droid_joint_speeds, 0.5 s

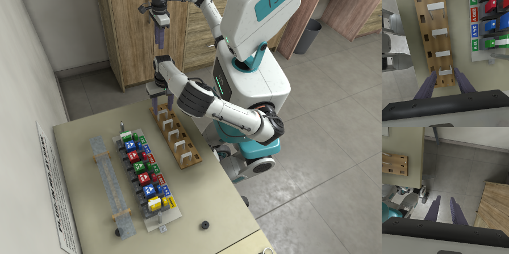R joints 150 79 -123 115 -69 110 22, 334 -390 193, 0 0 -100, 25 -97 0, 31. L joints 122 -1 -112 95 -58 68 9, 364 -62 81, 0 0 -100, 96 26 0, 58. Torso joints 218. Base. Camera 478 678 952, -20 -57 -80, -97 21 10

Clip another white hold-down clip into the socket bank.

[0.00, 0.00, 0.00, 0.00, 0.00, 0.00, 0.00, 0.76, -0.06, -0.03, -0.06, 0.02, -0.06, -0.08, 0.04, 0.74, 0.000, 0.000, 0.000, 0.000]
